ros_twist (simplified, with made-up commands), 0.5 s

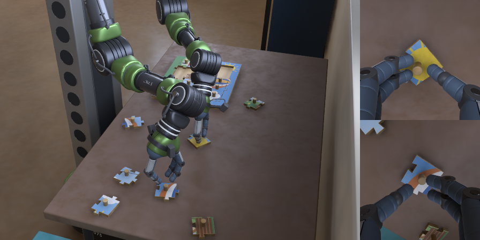R 494 -468 59, 0 0 -100, 51 86 0, 18, tips 0 -18 146, 12 17 146, -12 17 147. L 484 -221 31, 0 0 -100, 25 -97 0, 18, tips 0 18 146, 12 -17 147, -12 -17 147. Base. Camera 928 -1207 852, -38 72 -58, 89 46 0

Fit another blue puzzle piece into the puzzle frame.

right_twist: {linear: {x: 0.000, y: 0.000, z: 0.000}, angular: {x: 0.00, y: 0.00, z: 0.00}}
right_gripper: {position: 0.018}
right_thumb: {thumb_x: 0.000, thumb_y: 0.000, thumb_z: 0.000}
right_index: {index_x: 0.000, index_y: 0.000, index_z: 0.000}
right_middle: {middle_x: 0.000, middle_y: 0.000, middle_z: 0.000}
left_twist: {linear: {x: 0.000, y: -0.001, z: -0.001}, angular: {x: 0.00, y: 0.00, z: 0.00}}
left_gripper: {position: 0.007}
left_thumb: {thumb_x: 0.000, thumb_y: -0.012, thumb_z: 0.000}
left_index: {index_x: 0.000, index_y: 0.012, index_z: 0.000}
left_middle: {middle_x: 0.000, middle_y: 0.015, middle_z: 0.000}
cmd_vel: {linear: {x: 0.000, y: 0.000}, angular: {z: 0.000}}
